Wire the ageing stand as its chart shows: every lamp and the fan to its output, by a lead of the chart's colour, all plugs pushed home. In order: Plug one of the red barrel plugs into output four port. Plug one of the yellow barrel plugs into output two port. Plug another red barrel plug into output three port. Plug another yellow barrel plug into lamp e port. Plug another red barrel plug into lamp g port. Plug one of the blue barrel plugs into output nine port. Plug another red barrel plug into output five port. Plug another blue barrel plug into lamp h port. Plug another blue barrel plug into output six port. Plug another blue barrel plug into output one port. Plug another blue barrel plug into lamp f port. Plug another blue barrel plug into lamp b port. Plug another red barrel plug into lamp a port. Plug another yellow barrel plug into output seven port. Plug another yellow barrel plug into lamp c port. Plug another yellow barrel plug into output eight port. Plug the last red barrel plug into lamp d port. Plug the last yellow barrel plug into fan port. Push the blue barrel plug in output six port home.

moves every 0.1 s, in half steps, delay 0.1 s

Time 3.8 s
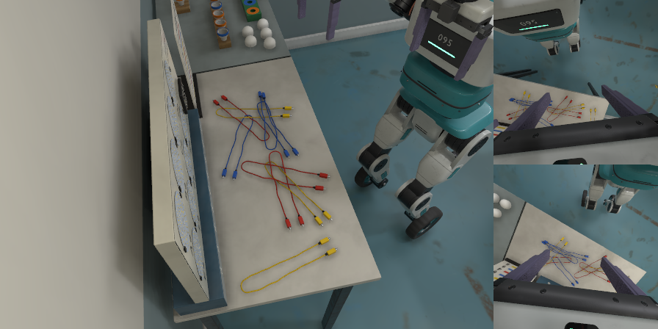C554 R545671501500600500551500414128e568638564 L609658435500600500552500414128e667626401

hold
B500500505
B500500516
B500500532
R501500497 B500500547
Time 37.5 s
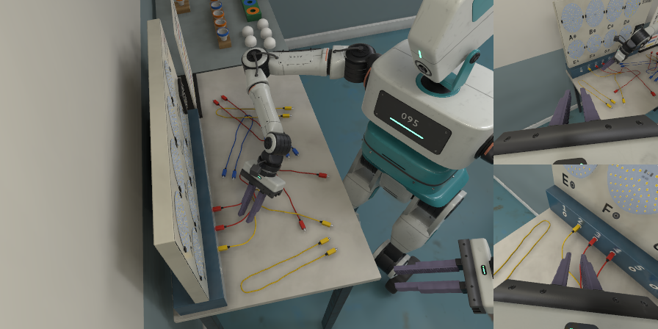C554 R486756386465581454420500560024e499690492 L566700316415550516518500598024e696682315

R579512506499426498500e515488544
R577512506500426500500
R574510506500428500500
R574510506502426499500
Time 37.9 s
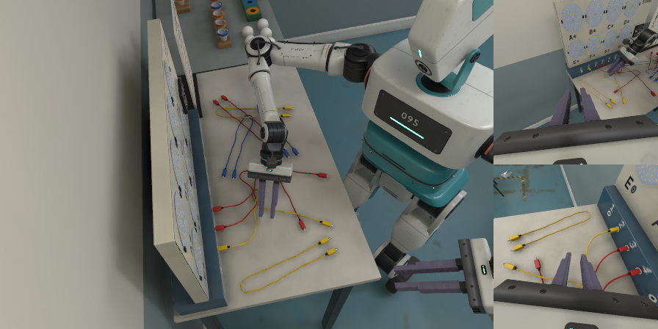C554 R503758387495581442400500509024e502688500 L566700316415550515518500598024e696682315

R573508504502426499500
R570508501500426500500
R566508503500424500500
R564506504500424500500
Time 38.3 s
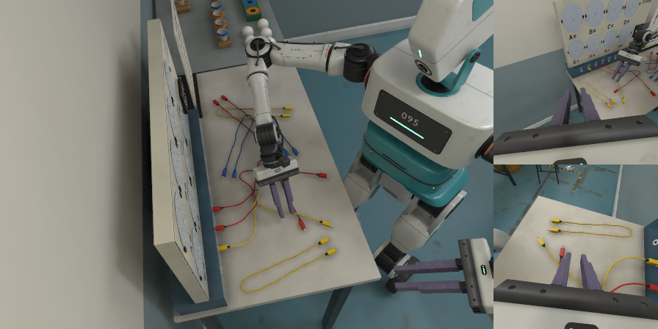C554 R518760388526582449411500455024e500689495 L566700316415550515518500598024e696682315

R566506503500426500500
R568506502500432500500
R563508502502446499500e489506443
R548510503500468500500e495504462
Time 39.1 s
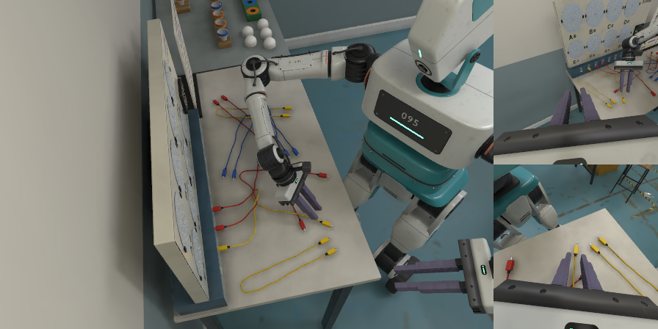C554 R539763389552582475455500411024e497692480 L566700316415550515518500598024e696682315

hold
R507508496
R518524491500498500500
R527534487498496501500
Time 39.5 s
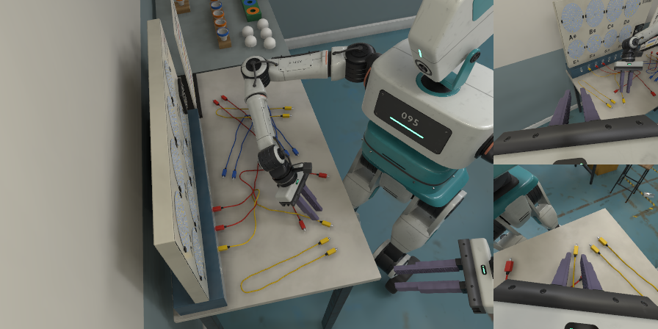C554 R540764389552582475455501410024e497693479 L566700316415550515518500598024e696682315

R528536484
R525532488500498500500
R520524490
R513514496
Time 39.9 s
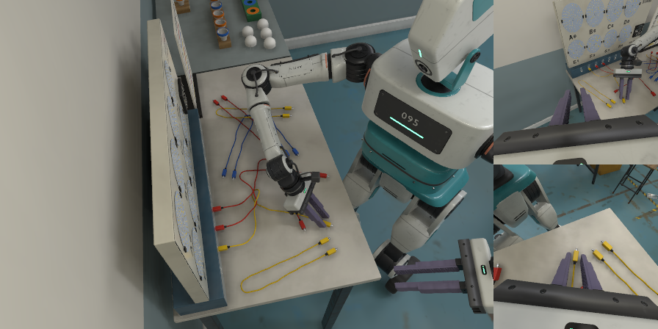C554 R546772386552582476457500409024e497697474 L566700316415550515518500598024e696682315

hold
R500500500
hold
hold
R500500500500500500476
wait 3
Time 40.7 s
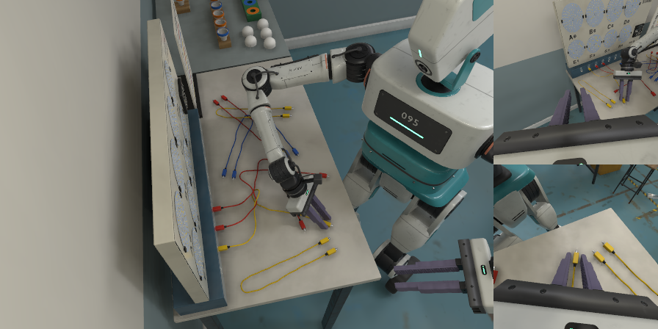C554 R547773385552582475457500410024e497698473 L566700316415550515518500598024e696682315

hold
hold
hold
hold
R495484498500504500500
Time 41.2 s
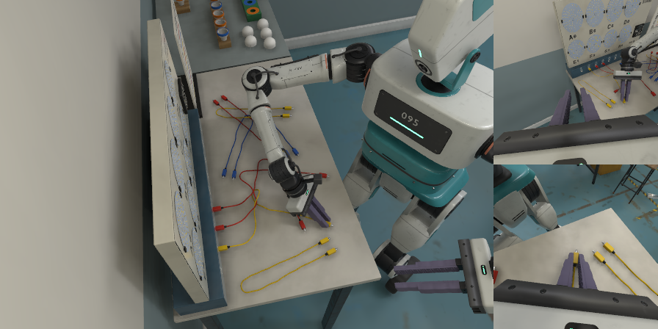C554 R547773386552582476457500410012e497698473 L566700316415550515518500598024e696682315

R487464497500514500500
R467454492501534502500
R447452484501556502500
R435458477500568500500
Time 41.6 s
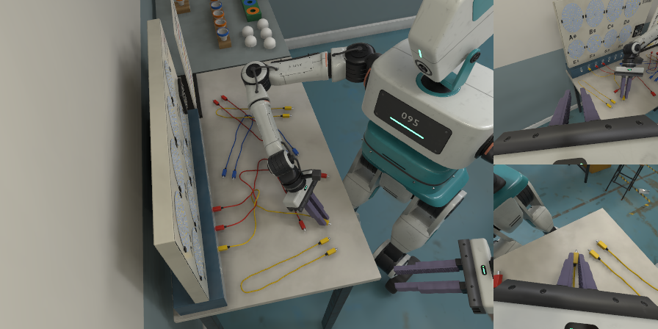C554 R543766385548582469446500416012e497694477 L566700316415550516518500598024e696682315

R431466474500574500500
R427472469500576500500
R422474465500576500500e499476503
R418476460502574499500e496476482
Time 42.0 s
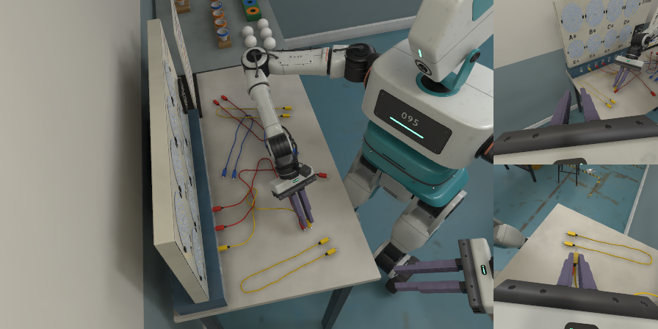C554 R526758378521583447407500463012e497687485 L566700316415550515518500598024e696682315

R413474456500574500500
R412474454500574500500
R412474454500574500500
R412476452501574502500
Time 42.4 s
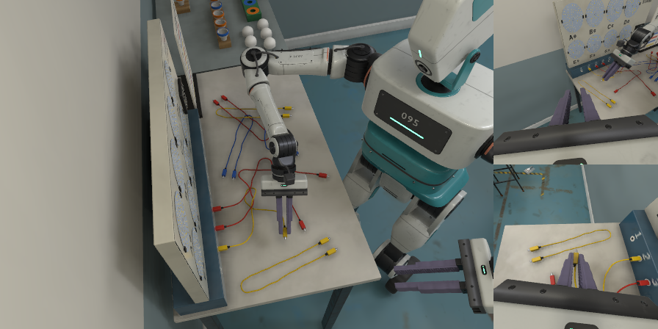C554 R507752368490583445402501518012e496685476 L566700316415550515518500598024e696682315

R414476453501574502500
R420476455498574501500e507488405
R421476454499574503500
R423478458501574502500
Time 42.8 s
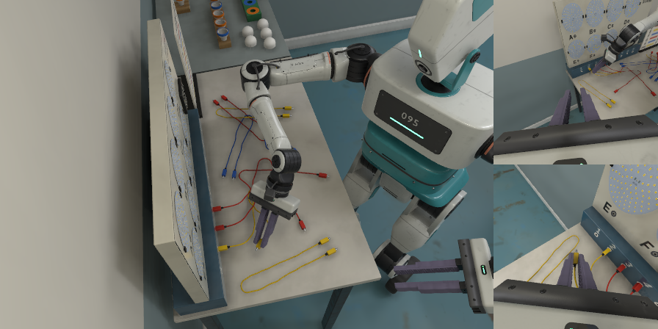C554 R491747359466583456421501562012e497684461 L566700316415550515518500598024e696682315

R426480459500572500500
R426484463499564503500
R428490467499556503500
R438498475501540502500
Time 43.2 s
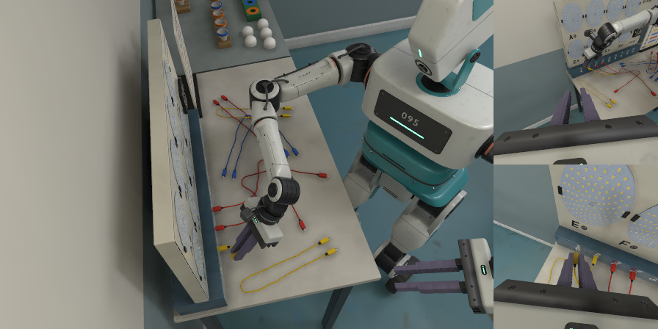C554 R474743349447582479464500593012e504682438 L566700316415550515518500598024e696682315

R453506486500522500500
R472508494498508501500
hold
R500502500500500500500
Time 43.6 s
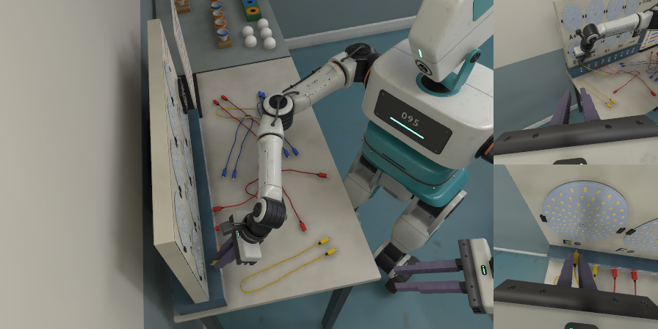C554 R463743345444582490483500599012e511684426 L566700316415550515518500598024e696682315

hold
R500502500
R493500499
R483500497
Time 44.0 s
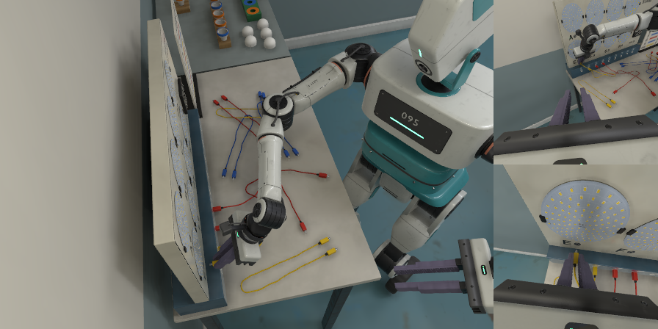C554 R463743345444582490484500599012e511684426 L566700316415550515518500598024e696682315

R478500495501500502500
R476500496
R476500496
R474500497
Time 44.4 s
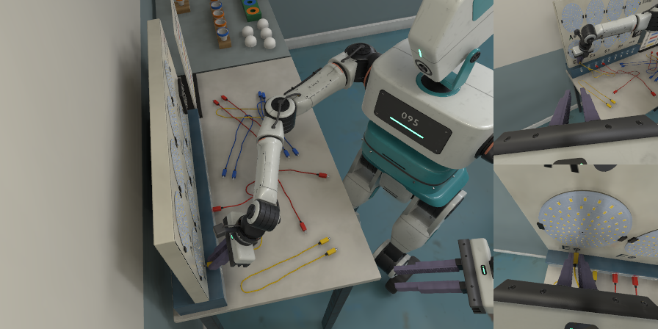C554 R459743345443582491484499599012e512684424 L566700316415550515518500598024e696682315

R476502496
hold
R493502499
R500502500
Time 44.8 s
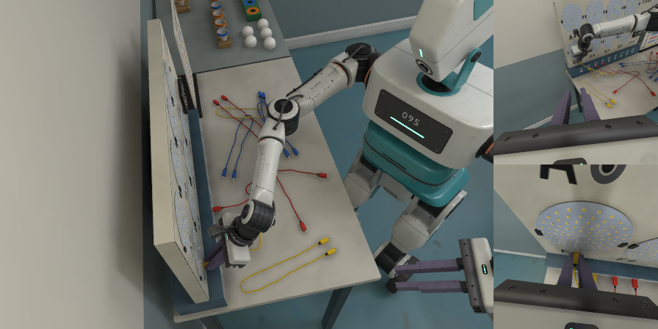C554 R457743344444582491484499599012e513684423 L566699316415550515518500598024e696682315

hold
R500500500
hold
hold
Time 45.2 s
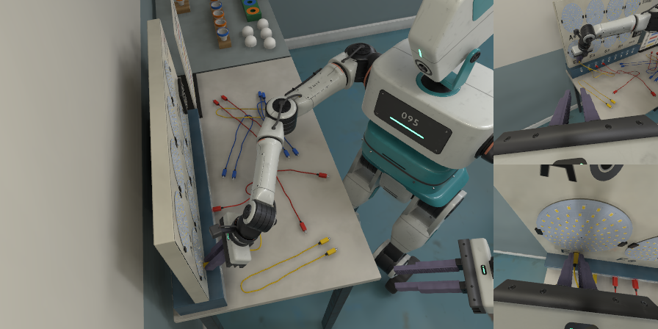C554 R457743344443582491484500599012e513684424 L566700316415550515518500598024e696682315

R500500500500500500514
R502500499500500500512
hold
hold
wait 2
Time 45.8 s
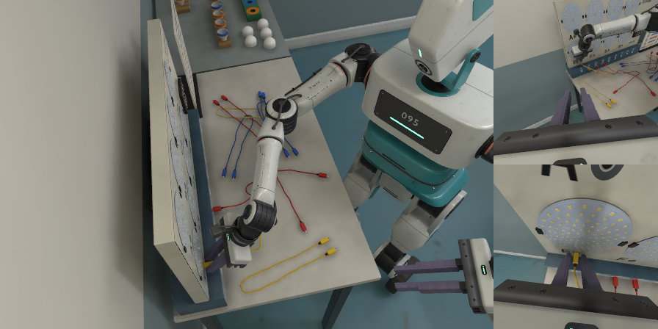C554 R457743344443582491483500599024e513684423 L566700316415550515518500598024e696682315

R504496503
R515486504500498500500
R530474507499490498500
R550468515501474497500
R564468526501462497500
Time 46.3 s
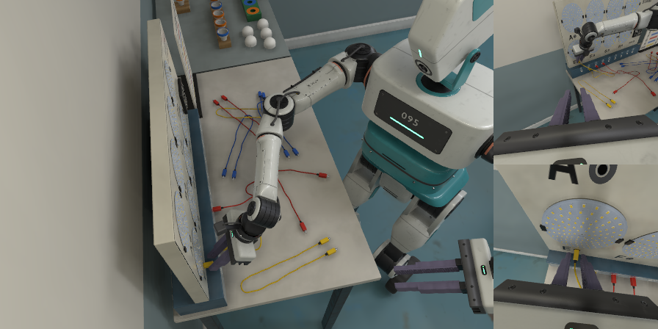C554 R461740345444582489480500598024e510682427 L566700316415550516518500598024e696682315

R572476538501450497500
R578488549501438497500
R581500560503432496500e465494627
R586508569503432496500
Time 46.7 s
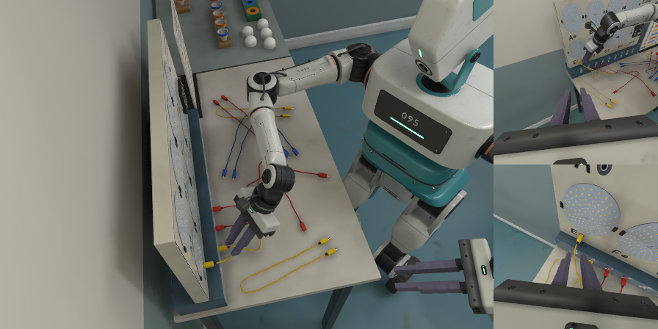C554 R478735355454582466440500580024e498679455 L566700316415550516518500598024e696682315

R587518573503434496500
R587524575501434497500
R585534576501436497500
R584540574501436497500e515518606
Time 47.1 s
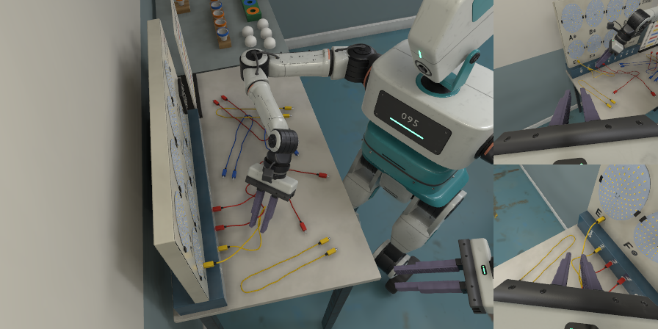C554 R497739371476583449409499542024e497683482 L566700316415550516518500598024e696682315

R583550568499434498500e521514592
R578558562499432498500
R572568551499434498500
R566576539497440499500
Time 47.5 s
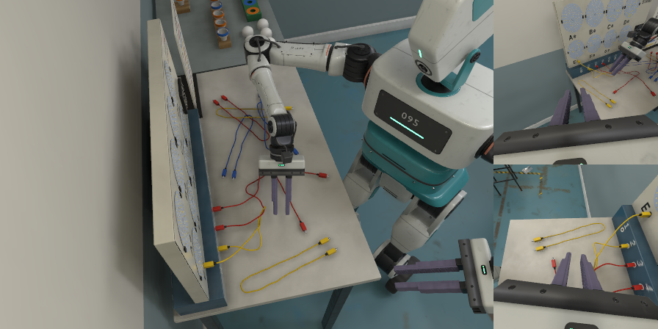C554 R512748385499583444400499500024e500685496 L566700316415550516518500598024e696682315

R554566529499458498500
R538546522499480498500
R521524512
R509508504500498500500
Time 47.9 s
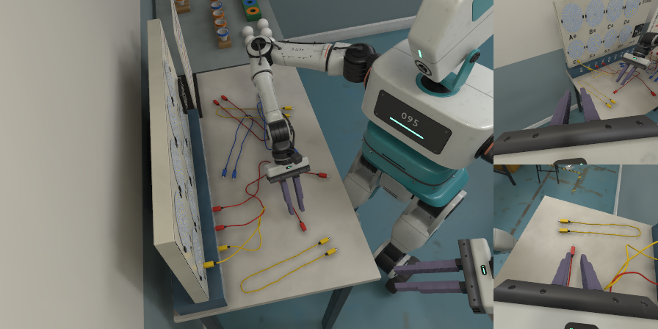C554 R524762392518582445405500468024e502691502 L566700316415550515518500598024e696682315

hold
R500500500502500499500
hold
hold
